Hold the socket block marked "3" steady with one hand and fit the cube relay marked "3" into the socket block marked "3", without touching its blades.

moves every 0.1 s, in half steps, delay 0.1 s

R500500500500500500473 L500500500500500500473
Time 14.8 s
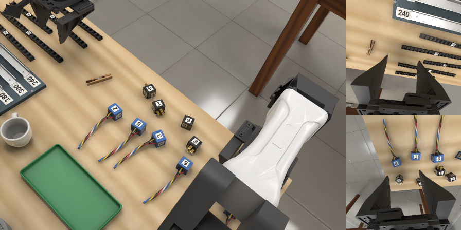C556 R553648302498600499425499566075 L442650398500600498424501565075

R501500510500502498500 L512502497502502500500
R502502526503504494500 L531506493508506499500
R503504551505508490500 L558510485514510495500
R505508579509512487500 L587514476521514494500
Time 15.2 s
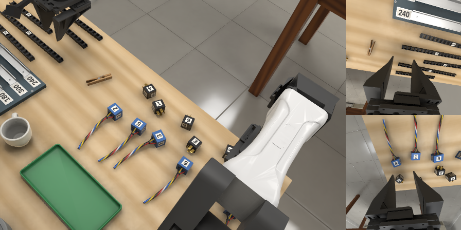C556 R553648303498600500425499566048 L443650398500600499425500566048

R505512601512516483500 L614518464525516490500
R504518611514520481500 L629520456529516487500
R502518607514520483500 L639520447532516483500
R501514597514520483500 L644522441532514481500
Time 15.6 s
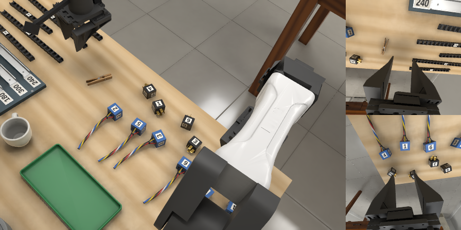C556 R552648316505600505428500569048 L458651391506599510433497574048

R502512583511520487500 L641522433530512479500
R502512566509518489500 L638522424526510476500
R504512549507514491500 L632522418524510476500
L627518407520510474500
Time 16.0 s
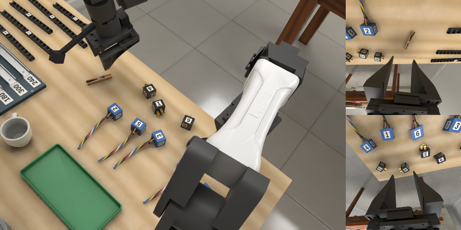C556 R551649327510599511432499574048 L478651379518596521441493580048

R504510518 L622514401519508472500
L614510392517508469500
L607508385515508469500
L600510379513508469500
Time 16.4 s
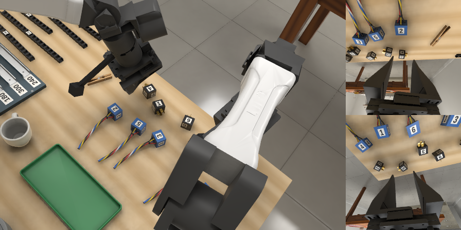C556 R551649328512599512435499576048 L494652363532591526448494585048

L589518382509506471500
L579530389506506474500
L562546413504502480500
L547564444503500486500
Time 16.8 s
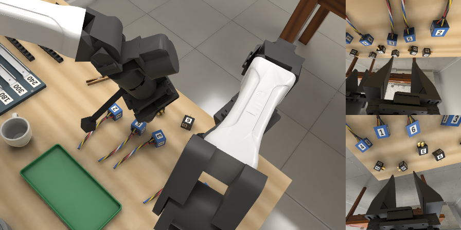C556 R551649328512599512435499576048 L506651344547584526454498589048

L533572473
L521574492502496498500
L514560501
hold
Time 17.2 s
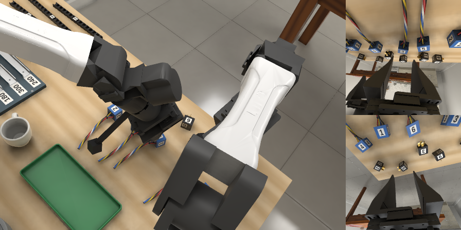C556 R551649328512599512435499576048 L510659338550583526455499589048

hold
hold
L504520504
hold
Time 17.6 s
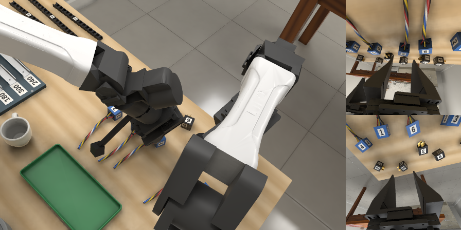C556 R551649328512599512435499576048 L511660338551582526455500589048

hold
L505518509502494498500
L514514517503490494500
L520520520503488490500
L522530518
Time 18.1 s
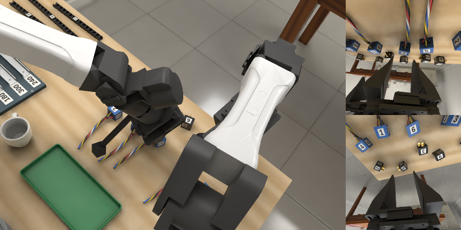C556 R551649328512599512435499576048 L512660339552581527454500589048

L520544518503492494500
L514558517504496498500
L509564515502498502500
L503566508500500504500
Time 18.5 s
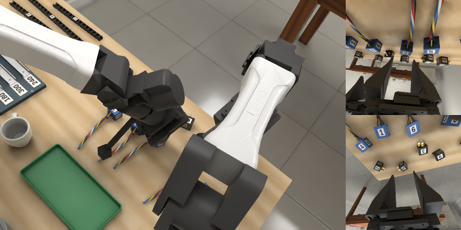C556 R551649328512599512435499576048 L515662340555579529452502588048

L501558506499502506500
L501550506
L499544506
L495540508499502506500
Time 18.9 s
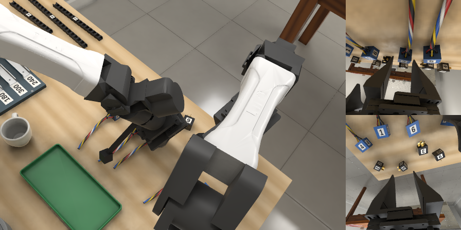C556 R551649328512599512435499576048 L515668340554579528452501588048

L491538507
L493534507
hold
L495528506499502506460
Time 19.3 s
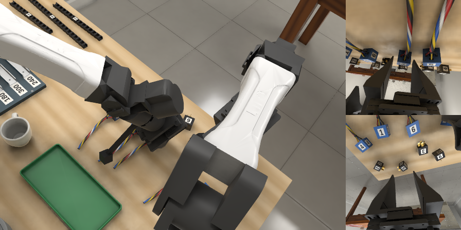C556 R551649328512599512435499576048 L515669340553580528452501588048

L495528506499502506460
L495528506499500506460
L495526506499500506490
L495526506499500506490
L495526506499500506490
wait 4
L495508506
L495488506
L492456503
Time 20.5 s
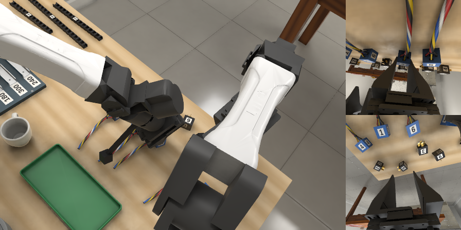C556 R551649329512599512435499576048 L515669340553580528452501588029

R503510510 L488424497500500504500
R492512517498498498500 L478398472497498492500
R478514526498492498500 L465384441492494481500
R456518536498486498500 L450382413487490467500
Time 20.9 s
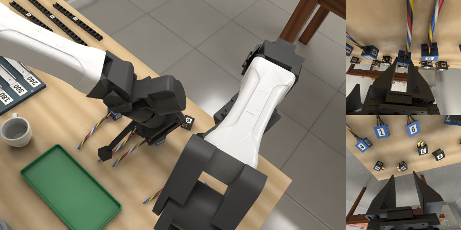C556 R551649329512599512435499576048 L514665340552581528453500588029

R440524545500482498500 L442396386482486456500
R431532546500480498500 L438422384476484454500
R436546542500480498500 L445446397472482451500
R453560528496486500500 L457458422470480453500
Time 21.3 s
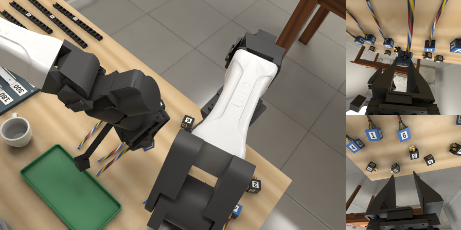C556 R544650334512598514428499570048 L505650325562574524452512587029

R474568516 L466458437472480455500
R493564509 L478454452474482457500
R501560506 L489454463477484462500
R503548506 L500460476
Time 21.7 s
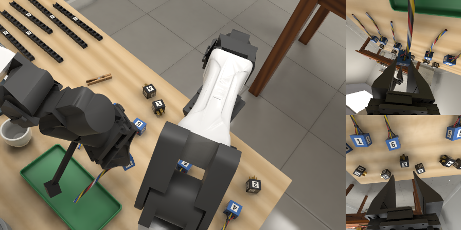C556 R537656336510599513424499565048 L496649314571567520451528582029

L505468486
R505526507
hold
L504482498495496489500
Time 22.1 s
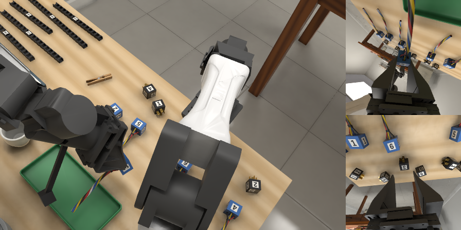C556 R537659337511598514424499565048 L495646312576562519451537578029

hold
hold
R507540511500508504500
R512556519501516508500
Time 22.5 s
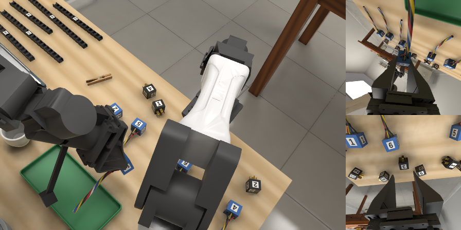C556 R537659337511598515424499565048 L495646312577561519450538578029

R514570521503516508500
R512576517501512508500
R509570509
R503562506
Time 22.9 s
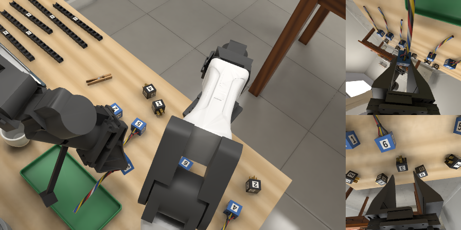C556 R539665339510598515427497568048 L495646312577561519450539578029

R499556506
R498554502500502504500
R498552500498502504500
R496548498
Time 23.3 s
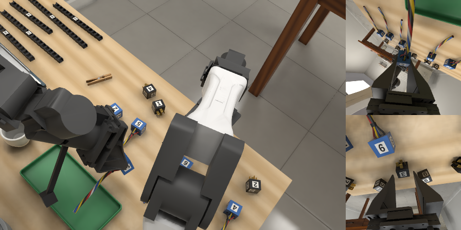C556 R539670340510598516428496569048 L495646312577561519450539578029

R497542494495502506500
R495536489493502505500
hold
R495526491
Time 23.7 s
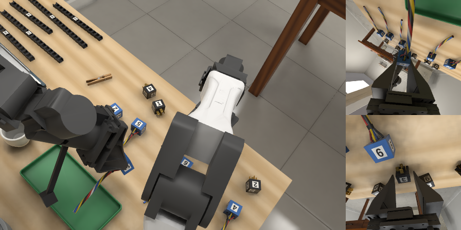C556 R539674339510598515428497569048 L495646312577561519450539578029

R495524491495502506460
R495524491495502506460
R495524493495502506463
hold
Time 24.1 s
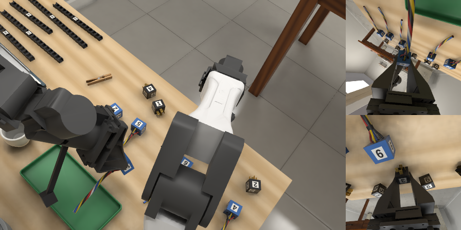C556 R539674339509598515428497569027 L495646312577561519450539578029

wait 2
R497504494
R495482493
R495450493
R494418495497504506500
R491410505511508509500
